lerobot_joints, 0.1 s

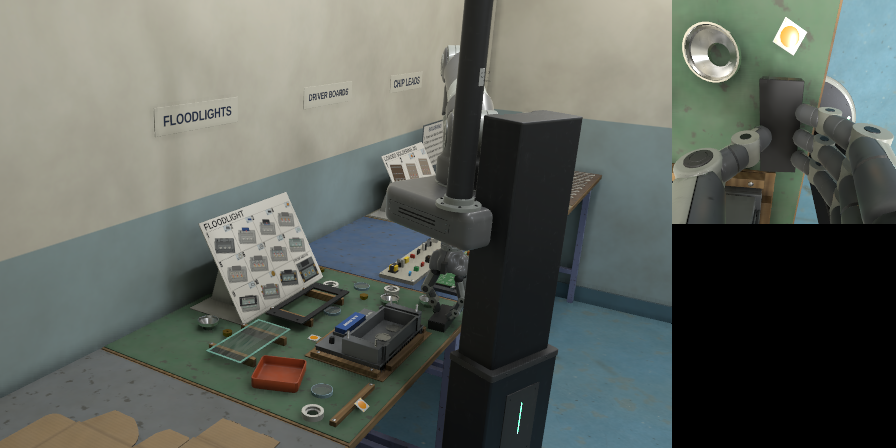R joints 40 65 -2 138 4 -26 121, 245 -170 49, -1 0 -100, -89 -46 1, 24, tips 0 -26 176, 30 21 178, 0 21 179, -30 20 179. Torso joints 990. Base. Camera -932 1114 830, 76 -57 -31, -59 -81 4
{"j1.pos": 40.2, "j2.pos": 64.9, "j3.pos": -1.5, "j4.pos": 137.6, "j5.pos": 3.6, "j6.pos": -25.7, "j7.pos": 121.1, "grip.pos": 15, "thumb_x.pos": 0.0, "thumb_y.pos": -26.3, "thumb_z.pos": 176.1, "index_x.pos": 30.3, "index_y.pos": 20.8, "index_z.pos": 177.9, "middle_x.pos": 0.0, "middle_y.pos": 20.6, "middle_z.pos": 178.5, "ring_x.pos": -30.3, "ring_y.pos": 20.4, "ring_z.pos": 179.0, "t1.pos": 989.5, "forward.pos": 0.0, "left.pos": 0.0, "turn_left.pos": 0.0}

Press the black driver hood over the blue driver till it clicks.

{"j1.pos": 40.3, "j2.pos": 65.1, "j3.pos": -1.4, "j4.pos": 137.5, "j5.pos": 3.6, "j6.pos": -26.1, "j7.pos": 121.2, "grip.pos": 5, "thumb_x.pos": 0.0, "thumb_y.pos": -11.3, "thumb_z.pos": 171.0, "index_x.pos": 30.3, "index_y.pos": 13.8, "index_z.pos": 175.9, "middle_x.pos": 0.0, "middle_y.pos": 12.6, "middle_z.pos": 175.5, "ring_x.pos": -30.3, "ring_y.pos": 12.4, "ring_z.pos": 176.0, "t1.pos": 989.4, "forward.pos": 0.0, "left.pos": 0.0, "turn_left.pos": 0.0}
